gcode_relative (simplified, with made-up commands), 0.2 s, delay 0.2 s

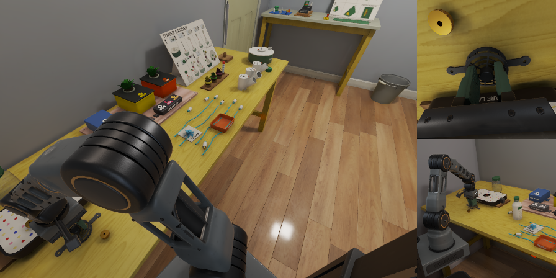R 420 210 31, 1 0 -100, -22 98 0, 26. Base. Camera -4 106 588, 49 -53 -69, -73 -68 0

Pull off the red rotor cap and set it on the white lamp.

G91 G1 X7.6 Y0.3 Z25.6
